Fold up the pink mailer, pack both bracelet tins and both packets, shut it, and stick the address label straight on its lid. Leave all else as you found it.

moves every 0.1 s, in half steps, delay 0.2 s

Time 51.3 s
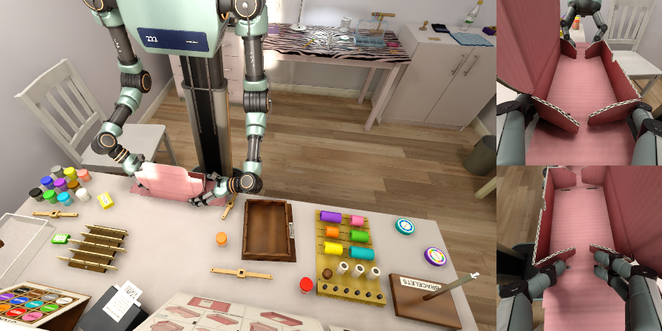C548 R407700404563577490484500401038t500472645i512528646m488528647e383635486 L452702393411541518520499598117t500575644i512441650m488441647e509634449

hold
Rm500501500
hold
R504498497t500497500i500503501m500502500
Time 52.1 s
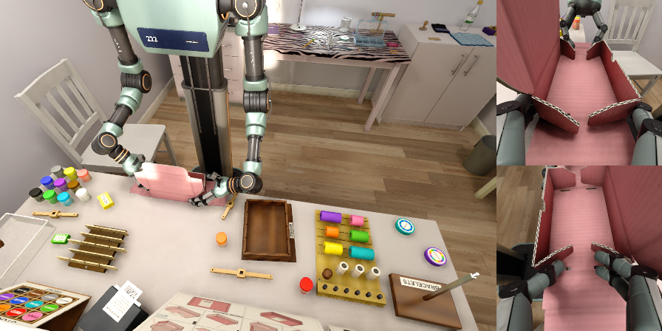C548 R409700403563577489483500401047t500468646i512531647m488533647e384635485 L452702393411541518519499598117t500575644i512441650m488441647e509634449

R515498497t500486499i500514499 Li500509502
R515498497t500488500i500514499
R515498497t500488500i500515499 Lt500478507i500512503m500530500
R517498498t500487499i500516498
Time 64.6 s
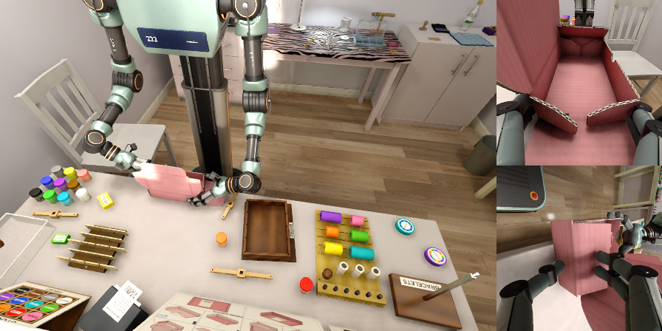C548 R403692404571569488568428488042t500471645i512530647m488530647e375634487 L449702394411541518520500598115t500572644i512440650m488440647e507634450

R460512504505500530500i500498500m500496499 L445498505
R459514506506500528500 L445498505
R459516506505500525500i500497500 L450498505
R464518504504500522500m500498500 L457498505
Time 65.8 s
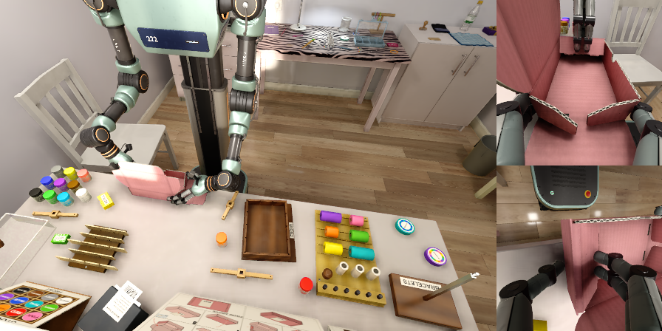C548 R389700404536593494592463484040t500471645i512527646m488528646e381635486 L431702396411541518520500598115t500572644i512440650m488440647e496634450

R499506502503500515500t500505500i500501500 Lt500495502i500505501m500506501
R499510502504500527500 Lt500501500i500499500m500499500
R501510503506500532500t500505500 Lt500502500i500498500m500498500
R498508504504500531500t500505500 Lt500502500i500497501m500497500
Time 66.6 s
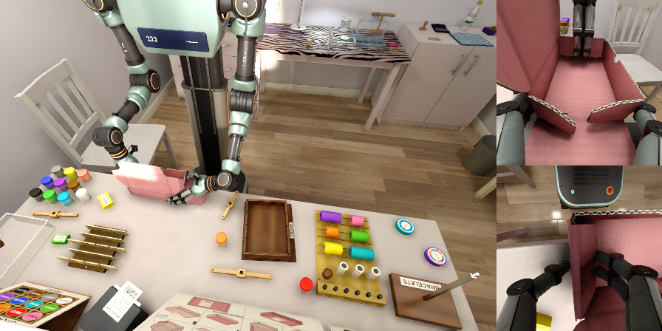C548 R388702405512599498598488483031t500480645i512529646m488528646e395634484 L431702396411541518520500598126t500579642i512433649m488434647e496634450

R492500503500500504500t500505500 Lt500499501i500493497m500497499
Rt500501500 L499498502t500497501i500502501
R496500503t500507497i500493499m500492499 Lt500496501i500504502
R497500501t500514493i500486497m500486496 Li500504502
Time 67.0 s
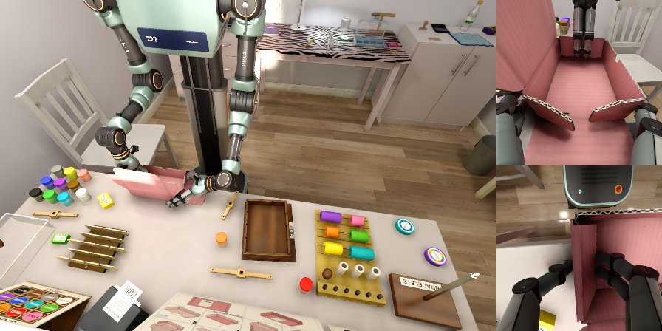C548 R387702405507600499598493483027t500485646i512530646m488529647e396634484 L431702396411541518520500598126t500582642i512417642m488422645e496634450

Rt500520490i500482496m500482495
Rt500516491i500486496 Lt500501500
Rt500513494i500487496m500486496
hold
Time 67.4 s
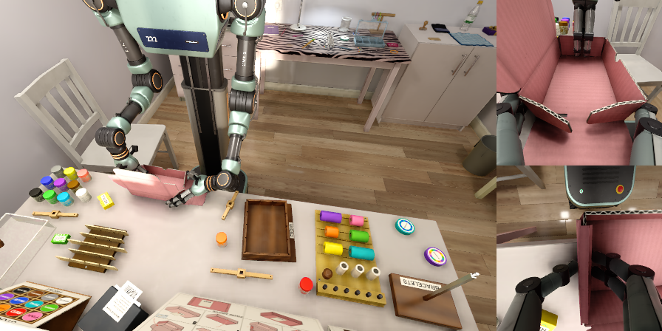C548 R386702405507600499598493483010t500494641i512521645m488521645e396634483 L431702396411541518520500598126t500579643i512421644m488422645e496634450

Lt500499501
Rt500514494i500487496m500486496
Ri500491500m500489498 Lt500498501
Rt500515492i500488497m500488496 Li500502501
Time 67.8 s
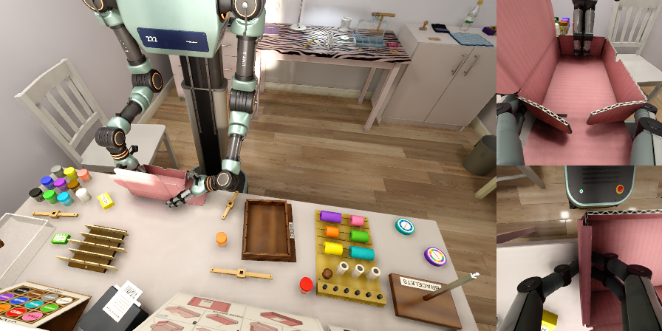C548 R386702405507600499598493483009t500494642i512520645m488520645e396634483 L431702396411541518520500598126t500581643i512421644m488422645e496634450

Rm500487496
hold
Lt500498500
Li500502500
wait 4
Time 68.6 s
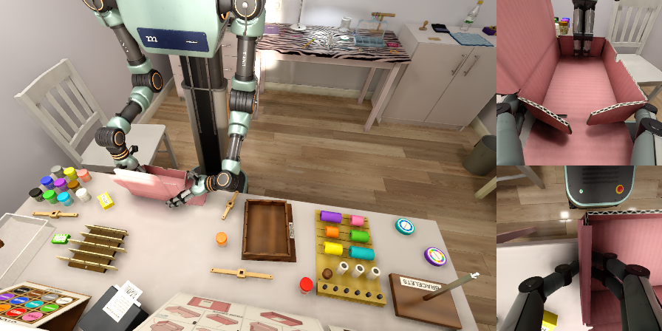C548 R386702405507600499598493483009t500494643i512520646m488520646e396634483 L431702396411541518520500598126t500578643i512423644m488422645e496634450

R499498502498500490500 Lt500500501
R498498504497500480500 Li500500501
R496498503497500476500
R496500503495500475500
R497500501495500475500
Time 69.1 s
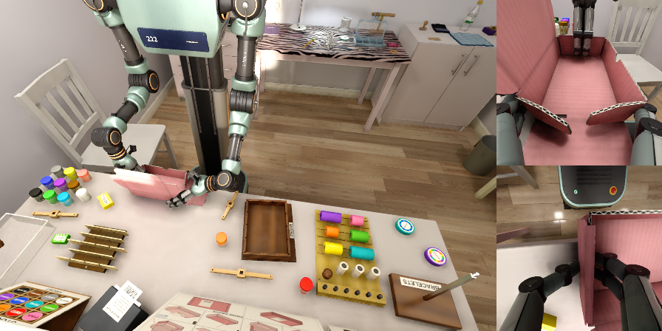C548 R386702405517598497597482483009t500495642i512521646m488520646e389635485 L431702396411541518520500598126t500580643i512422644m488422645e496634450

R499498502496500478500
R502496501497500485500
R502498501 Lt500498501
Li500502501
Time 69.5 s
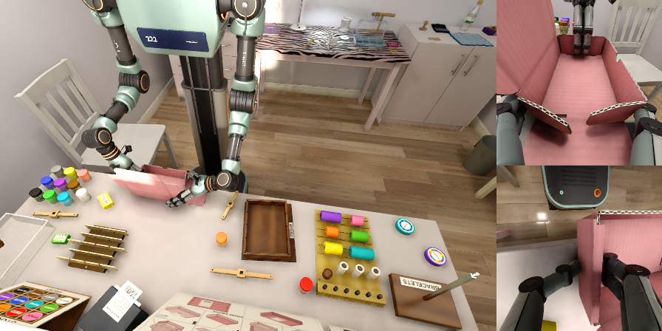C548 R386702405531595495594469484008t500496641i512521647m488521647e381635486 L431702396411541518520500598126t500580643i512421644m488422645e496634450

Lt500497501
Rt500510495i500490497m500490497
Rt500503498i500497499m500496499 Li500503501
Rt500499500i500501500m500501500
Rt500498500i500502500m500502500
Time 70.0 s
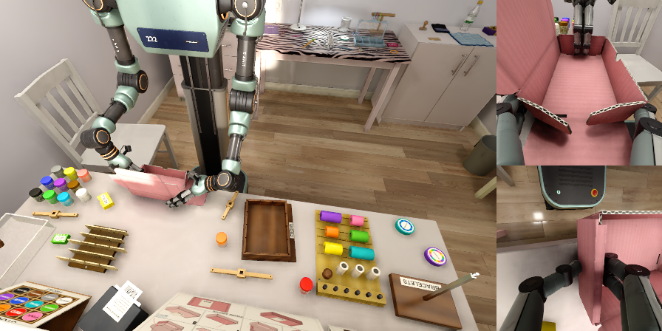C548 R386702405532594494593467484009t500496641i512522647m488521647e380635486 L431702395411541518520500598126t500579643i512421644m488422645e496634450

Rt500497500i500503499m500503499
Rt500498500i500503500m500503500
Rm500502499 Lt500499500
hold
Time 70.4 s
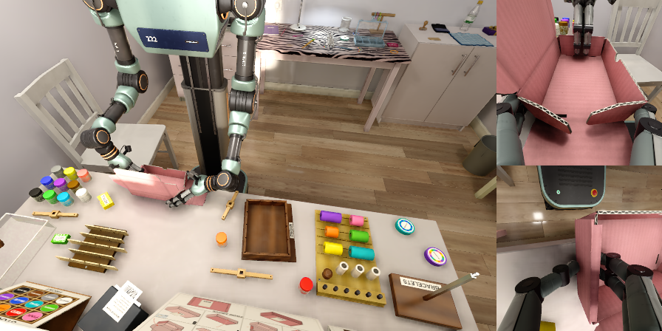C548 R386702405533594494593467484017t500491642i512526647m488525647e380635486 L431702396411541518520500598126t500579643i512422644m488422645e496634450

Ri500499499
Rt500501499m500498500
R501498503501500503500i500498499m500498500
R504498502503500515500 Li500501500
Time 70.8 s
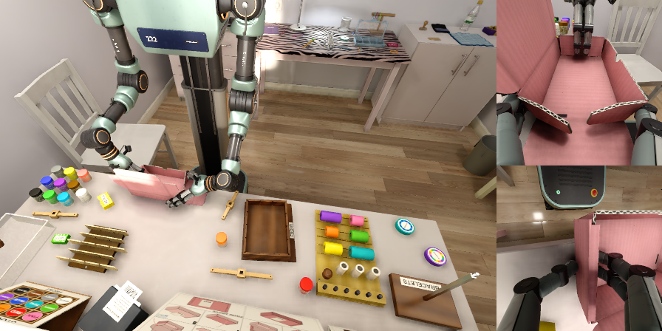C548 R386702405533594494593467484020t500490642i512528647m488527647e380635486 L430702396411541518520500598126t500578643i512423645m488422645e496634450

R506500501505500530500 Lt500499501
R509500500505500534500t500502499i500497499m500498499 Lt500498501
R509498500506500532500m500497500
R506498501503500520500t500503499i500498500 Lt500497502i500500501
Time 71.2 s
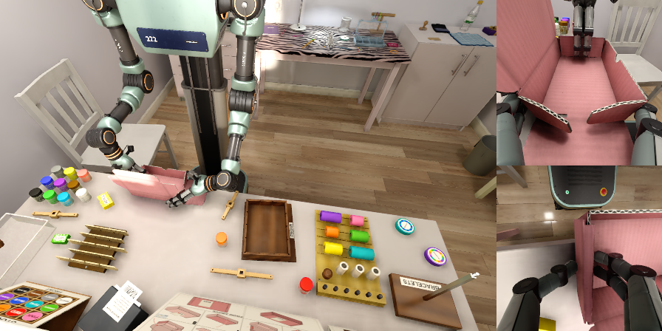C548 R386703405517599497597483483020t500489642i512527646m488526647e390635484 L431702396411541518520500598126t500578643i512423644m488422645e496634450

Rm500498500 Lt500497502
Rt500504498 Lt500496502
Rm500499500
Rt500505498
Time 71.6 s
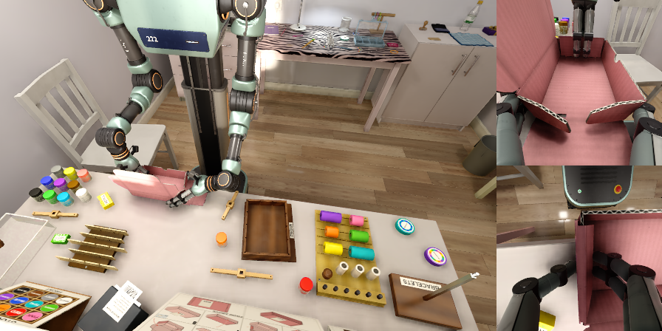C548 R387703405508600498598492483019t500489642i512526646m488525647e396634484 L431702396411541518520500598126t500577644i512421644m488422645e496634450

Rt500505502i500491500m500491500 Li500503501
Rt500514495m500489499
Ri500493500m500491499 Lt500497501i500503501
Rt500514493i500497500m500495499
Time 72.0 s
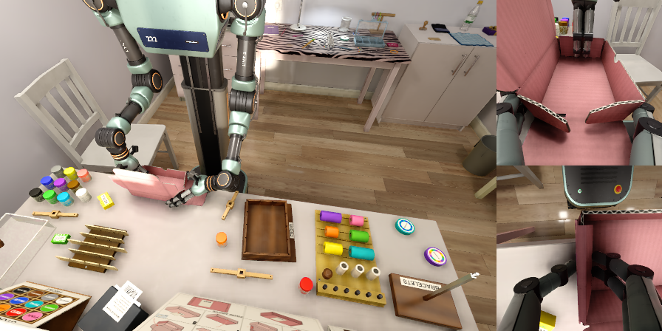C548 R387703405508600498598492483014t500490644i512522647m488521647e396634484 L431702396411541518520500598126t500576644i512421644m488422645e496634450

Rt500511495i500497500m500496499 Li500503501
hold
Rm500495499 Lt500497501
hold
hold
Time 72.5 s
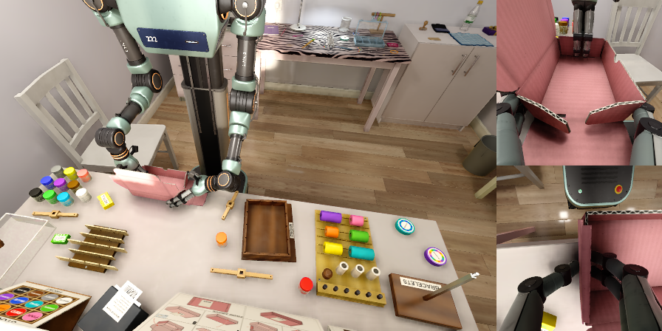C548 R387703405508600499598492483010t500494643i512521648m488520647e395634484 L431702395411541518520500598126t500576644i512422644m488422645e496634450

Lt500496502
R504498502500500500500
hold
Lt500495502i500501501
R504498502499500497500
R502498501498500490500
R499498502496500482500
R497496501496500478500 Li500503502
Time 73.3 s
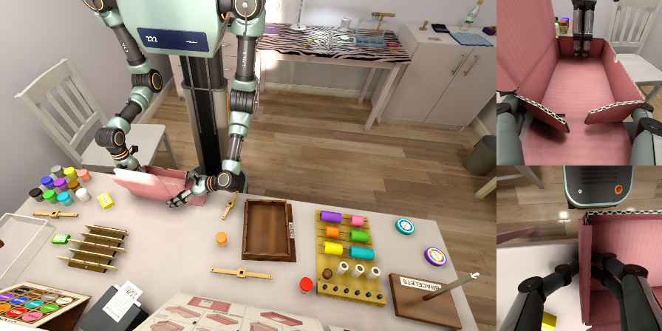C548 R387703405509600498598491483009t500494643i512521648m488520647e395634484 L431702396411541519520500598126t500575645i512421644m488422645e496634450

R496496503495500475500 Lt500495502i500504502
R499498502495500475500
R499498502497500476500
Li500504502
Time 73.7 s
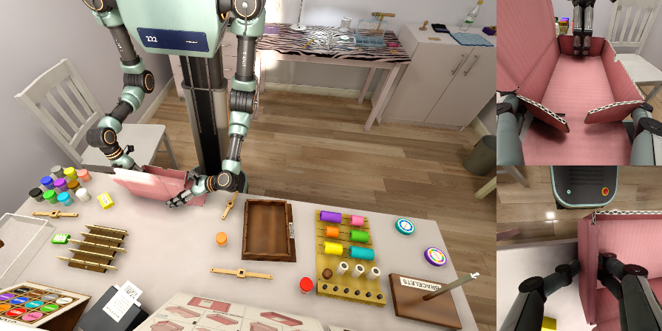C548 R386703405525597495595474484008t500495642i512521648m488520648e384635486 L431702395411541518520500598126t500574645i512421644m488422645e496634450

R502496501499500493500
Li500504501
hold
Li500504501
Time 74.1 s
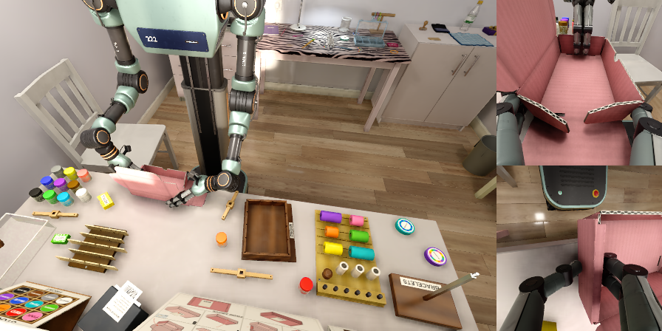C548 R385702405532595495593468484008t500496641i512521648m488520648e380635486 L431702395411541519520500598126t500574645i512422645m488422645e496634450

Lt500495502
Rt500494503i500493498
R504500500498500495500t500502500i500487496m500488496 Li500502501
R502500501497500492500t500511495i500481493m500482493
R499500502497500489500t500519489
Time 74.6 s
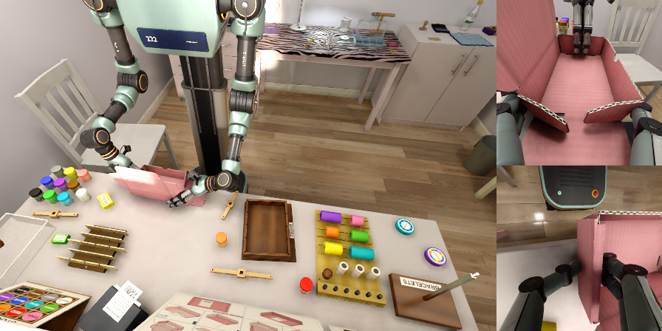C548 R386703405533594495593467484009t500492643i512518647m488518647e379635486 L431702396411541519520500598126t500573646i512423645m488422645e496634450

R499500502496500487500t500519490 Li500502501
R501498503498500486500t500518490m500487495 Li500501501
R502498501499500488500
R502498501499500493500t500516491i500486494
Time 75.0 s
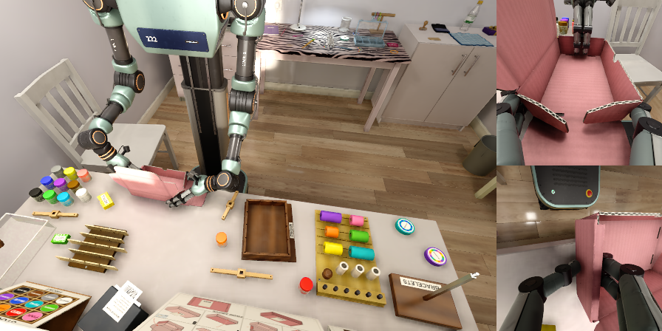C548 R385703405540591493590459484004t500495642i512516647m488515646e375634486 L431702396411541519520500598126t500573646i512422644m488422645e496634450

hold
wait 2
Lt500497501
hold
Rt500517491
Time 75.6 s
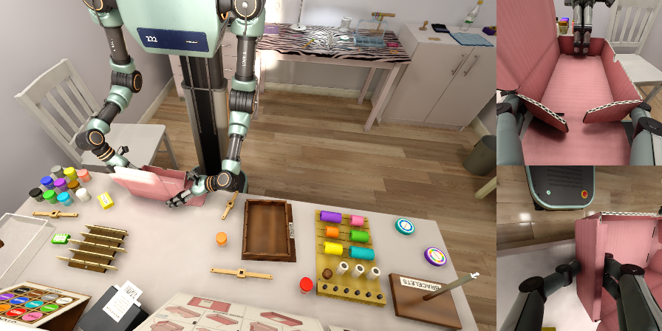C548 R385703405543590493589456484004t500495642i512516647m488515647e374634486 L431702396411541519520500598126t500573645i512423644m488422645e496634450

Li500503501
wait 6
Lt500497502i500501501
hold
hold
hold
R504496500501500512500 Lt500496501
R507496499503500524500 Li500503501
R509496500506500532500t500518489i500486495 Lt500497501
R509498500506500532500 Lt500498501
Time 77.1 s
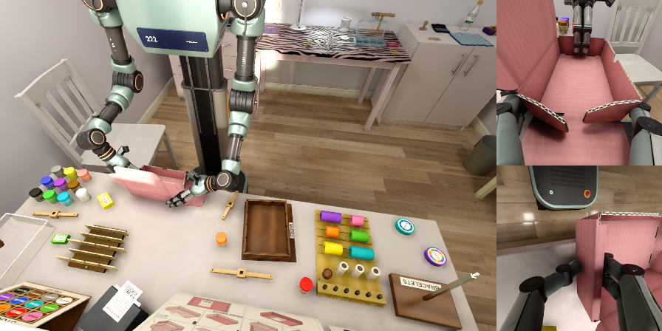C548 R385703405536593494592464484004t500495642i512516647m488515647e378635486 L431702396411541519520500598126t500573646i512421644m488422645e496634450

R506498501506500532500
R506498501505500530500t500519488i500487496m500488496 Lt500498501
R504498502503500520500
hold
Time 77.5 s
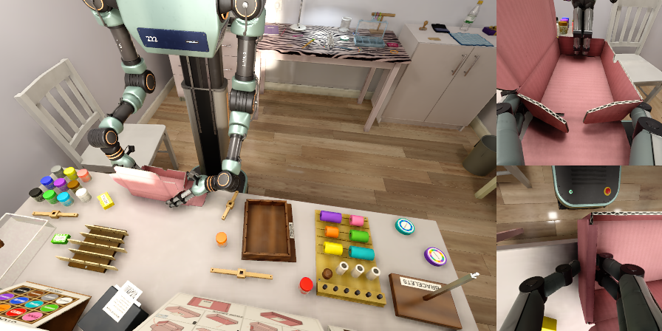C548 R386703405514599497597485483003t500495643i512515646m488515646e391635484 L431702396411541518520500598126t500574645i512422644m488422645e496634450

Lt500498501
hold
Rt500517489i500490497m500490497 Lt500496502i500501501m500505502
R502502501501500503500t500515491i500492498m500492498 Lt500499501i500499500m500513502
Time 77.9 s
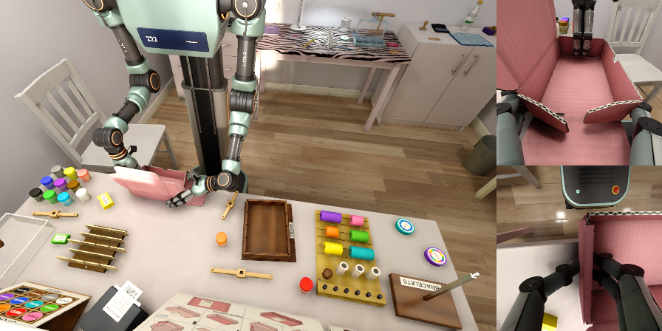C548 R386703405511599498598489483003t500494643i512515646m488515646e393634484 L431702396411541518520500598126t500574645i512422644m488422645e496634450

R502504501t500513493i500494499m500494499
R502504501501500503500t500512494i500495499m500496499 Lt500501500m500512500
R502506501501500503500t500510494i500496499m500496499 Lt500496502i500506503m500498501
R504508502500500504500t500509495 Lt500489504i500508503m500500502
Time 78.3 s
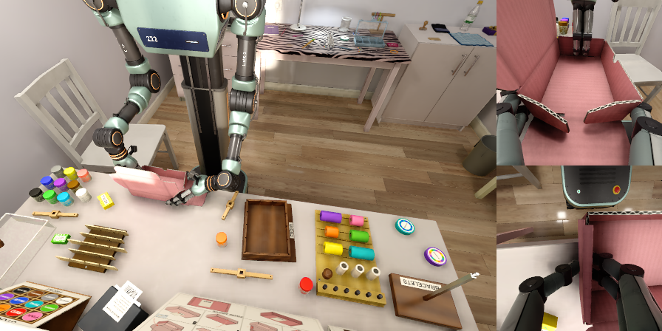C548 R386703405510599498598490483004t500494643i512516647m488515647e393634484 L431702396411541518520500598126t500577645i512421644m488432646e496634450

R504508502t500508496 Lt500485505i500509503m500503502
R504510502501500503500 Lt500487504i500507502m500507502
Rm500496499 Lm500508502
R503510504t500507497 Lt500491503i500505502
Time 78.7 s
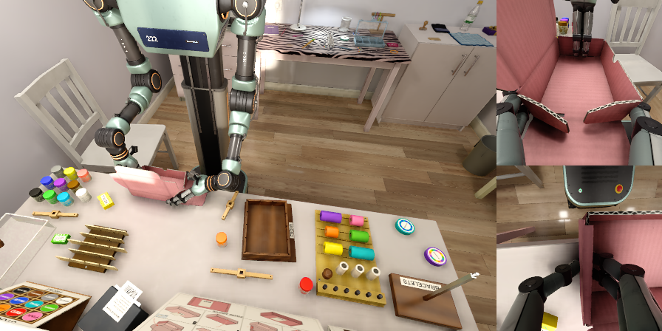C548 R386703405508600498598492483004t500494642i512516647m488516647e394634483 L431702396411541519520500598126t500573646i512424645m488431647e496634450

Lm500508503
Ri500496499
hold
Lt500488504i500507503m500511503
Lt500479506i500513505m500517504
Lt500475506i500515505m500520504
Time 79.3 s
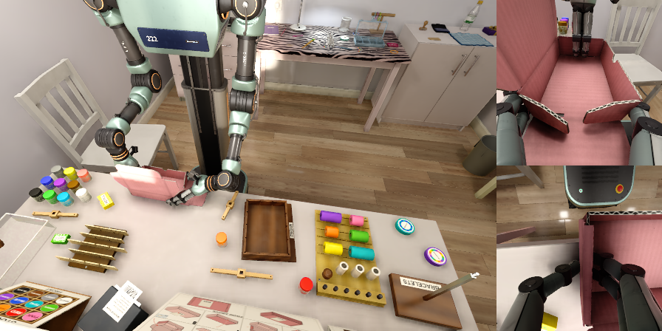C548 R386703405508600498598492483004t500495642i512516647m488516647e395634483 L431702396411541518520500598126t500573646i512426646m488431647e496634450

Lt500475504i500514504m500522503
Lm500522502
Lm500523503
hold
hold
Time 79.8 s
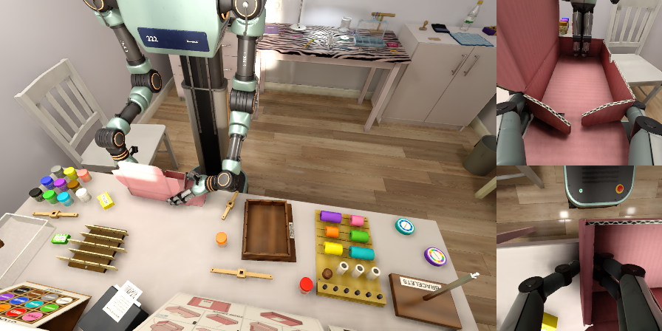C548 R386704405508600498598492483004t500495642i512516647m488516647e395634483 L431702396411541518520500598117t500566647i512431648m488434648e496634450

Rt500505498i500497499m500497499
Rt500502500i500499500m500499500
Rt500499500i500501500m500501500
Rt500498500i500502500m500502500
Rt500497500i500504500m500504500
R501508503t500496500i500506501m500506501
Rt500485502i500512502m500512502
Rt500484503i500514502m500514502 Li500509503m500523503
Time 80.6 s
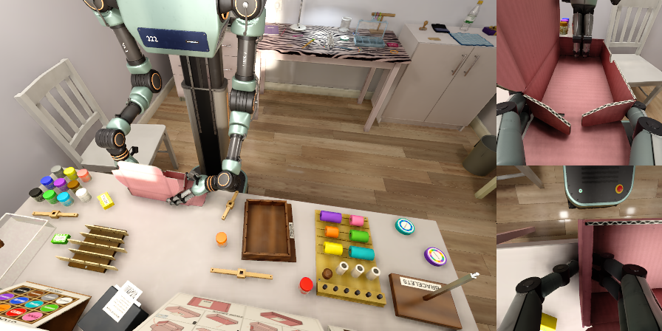C548 R386704405508600499598492483009t500491642i512517645m488516645e395634483 L431702396411541518520500598117t500566647i512431648m488434648e496634450

Rt500488502i500514502m500514502
Ri500513501m500513501
R500506504501500503500t500494501i500510501m500510501
Rt500494502
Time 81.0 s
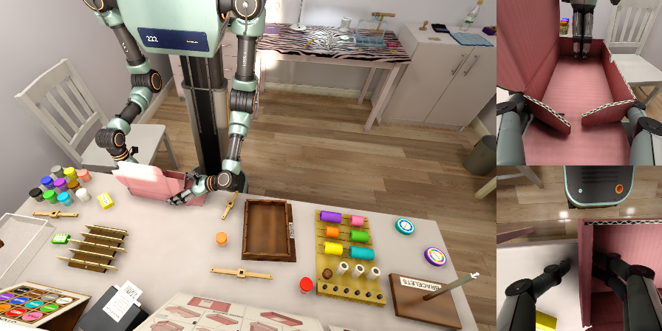C548 R386704405508600499598492483031t500479644i512527646m488526646e395634483 L431702396411541518520500598117t500566647i512431648m488434647e496634450

R501504503t500494502
R504494502501500498500t500494502i500503501m500503501
R505482503t500494502i500501501m500501501
R504464502499500497500i500495500m500494500 Li500509503m500524504
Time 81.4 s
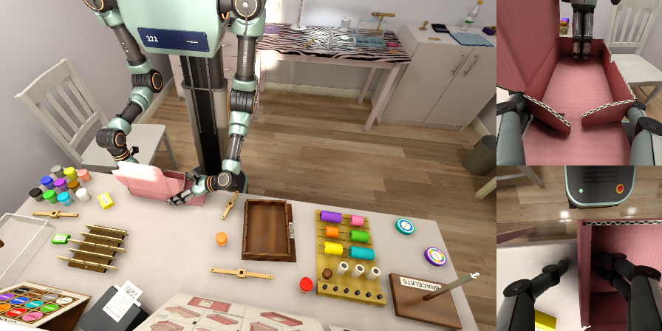C548 R387703405507600499598493483041t500475645i512533647m488532647e396634483 L431702396410541518520500598117t500566647i512431648m488434647e496634450

R499450502498500495500t500501500i500491500m500492500
R494446503497500492500t500503499
R484450505498500490500m500496499
R472468506498500483500m500498500
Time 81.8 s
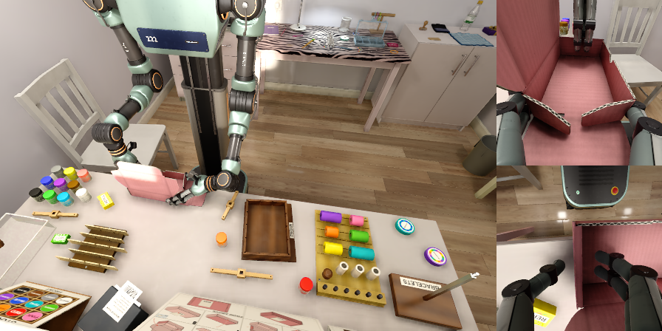C548 R387696405510599498598490483038t500472646i512528647m488527647e396634484 L431702396410541518520500598117t500566647i512430648m488433648e496634450

R463484506496500478500t500501500
R472494506498500483500m500499500 Li500509503m500526504
hold
hold
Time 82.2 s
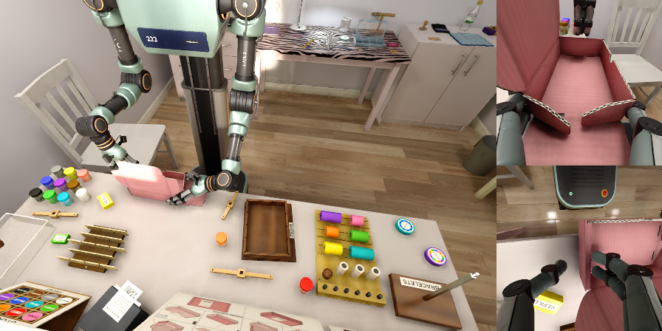C548 R381690406523597496596477483033t500475645i512524647m488524647e380635487 L430702396411541518520500598117t500566647i512430648m488433648e496634450

R504498502500500500500
hold
hold
Li500508503
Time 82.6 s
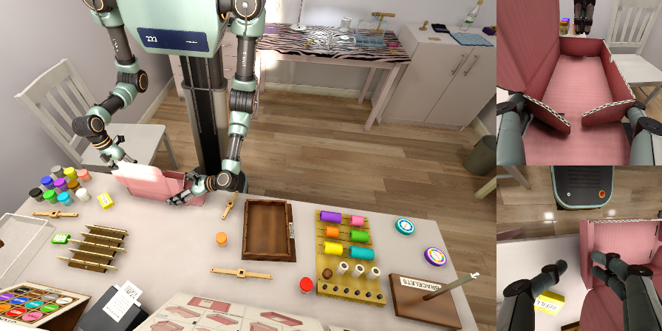C548 R381690406524597496596476483032t500475646i512524647m488524647e379635487 L431702396410541518520500598117t500566647i512430648m488433648e496634450

hold
R499504502500502500500
R496512503500504500500
R495518504500506500500
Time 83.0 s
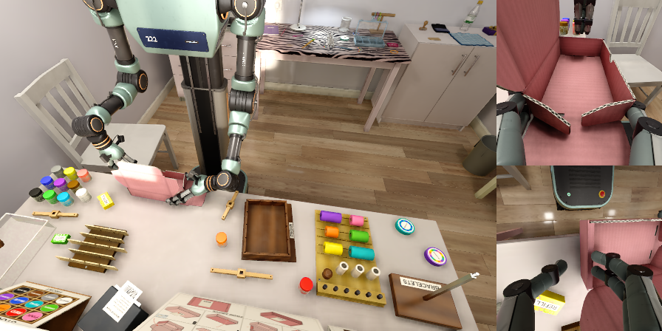C548 R381690406524597496596476483032t500475646i512524647m488524647e379635487 L431702396411541518520500598118t500566647i512429648m488433648e496634450

R495518504
R496518503
R496524503
R496530503 Li500508502m500527504
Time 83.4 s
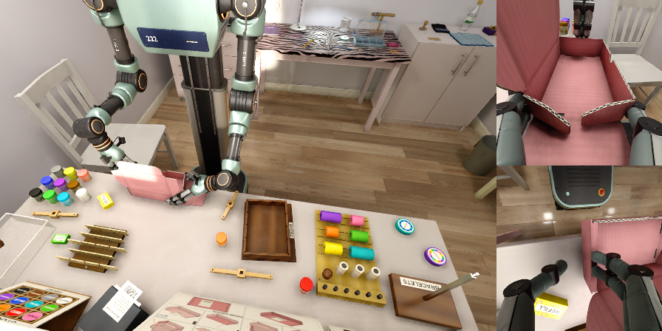C548 R380693406525597495595475481033t500475646i512525646m488525646e378634487 L431702396410541518520500598118t500566647i512429648m488433648e496634450

R496536503i500498501
R494538503
R494538503m500498502
Ri500497502
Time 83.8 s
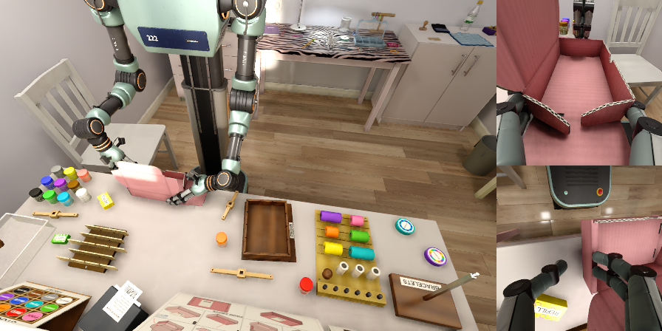C548 R380694406527596494594473481034t500475646i512526645m488526645e376634487 L431702396410541518520500598117t500566648i512430647m488433648e496634450

Ri500496503m500497503
Lm500529504
R496526503t500490500i500507503m500508503
R498510504t500481500i500519503m500520503
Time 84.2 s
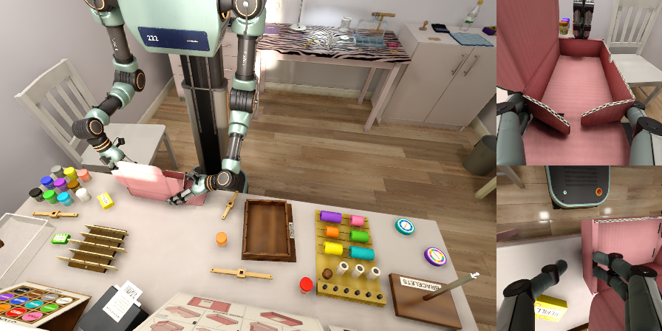C548 R380694406527596494594472482034t500475646i512526645m488526645e376634487 L431702396410541518519500598117t500565648i512430647m488433648e496634450

R501492503t500475500i500529502m500530502
R506474501t500476500i500539498m500539498 Li500506502
R504452500t500473500i500529497m500529497 L508498502
R503450504t500474500i500517499m500519498 L520498501
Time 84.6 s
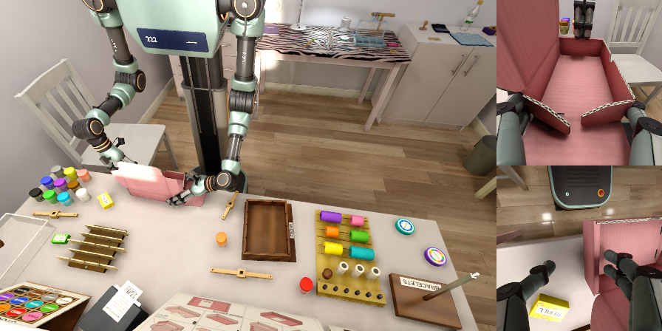C548 R380692406525597496595475480086t500450646i512554649m488554649e378635487 L430702395411541518520500598117t500566647i512430647m488433648e496635450

R502462501505508496500t500485500i500509500m500510500 L530498500500498500500
R503486499517524484500t500494500i500505500m500504500 L538498497
R505506496528538472500t500496499 L542500497500498500500
R505514496534548466500t500498499 L545500496500498500500
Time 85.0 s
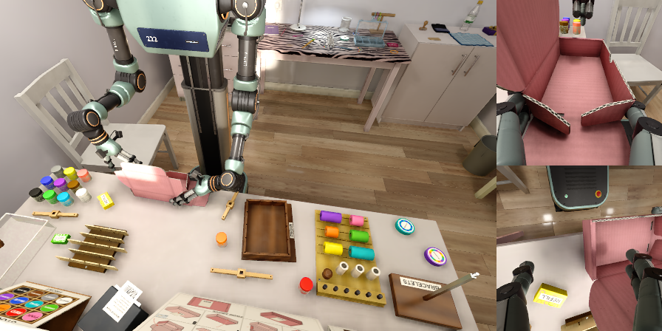C548 R381684406526596497593474476126t500427646i512572647m488574647e377634487 L435702395410541517519500598117t500566647i512430647m488433648e498635450

R505514498537554463500 L547498497
R506514501538554461500 L544498498500498500500
R506514501538556461500 L541500499
R507514499538554461500 L534500500500498500500
